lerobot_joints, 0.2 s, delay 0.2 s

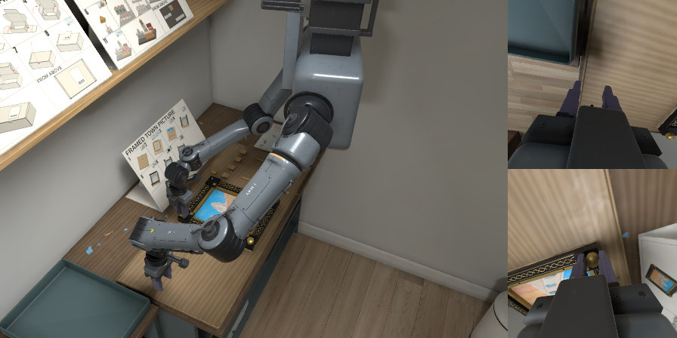R joints 27 -9 -34 46 -26 -72 -4, 480 25 65, 0 0 -100, 89 -45 0, 25. L joints 43 48 -70 73 -64 -23 87, 451 364 104, 0 0 -100, -30 -95 0, 42. Torso joints 645. Base. Camera 62 1143 1370, 9 -73 -68, -99 -14 2
{"right_j1.pos": 27.3, "right_j2.pos": -9.4, "right_j3.pos": -33.8, "right_j4.pos": 46.2, "right_j5.pos": -25.6, "right_j6.pos": -72.3, "right_j7.pos": -4.3, "right_grip.pos": 27, "left_j1.pos": 43.1, "left_j2.pos": 47.8, "left_j3.pos": -70.3, "left_j4.pos": 73.3, "left_j5.pos": -63.5, "left_j6.pos": -22.9, "left_j7.pos": 87.2, "left_grip.pos": 45, "t1.pos": 644.9, "forward.pos": 0.0, "left.pos": 0.0, "turn_left.pos": 0.0}

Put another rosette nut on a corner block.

{"right_j1.pos": 27.7, "right_j2.pos": -9.6, "right_j3.pos": -34.2, "right_j4.pos": 44.7, "right_j5.pos": -25.1, "right_j6.pos": -71.2, "right_j7.pos": -4.6, "right_grip.pos": 0, "left_j1.pos": 43.1, "left_j2.pos": 47.8, "left_j3.pos": -70.3, "left_j4.pos": 73.3, "left_j5.pos": -63.6, "left_j6.pos": -22.9, "left_j7.pos": 87.2, "left_grip.pos": 45, "t1.pos": 644.9, "forward.pos": 0.0, "left.pos": -0.1, "turn_left.pos": 0.0}
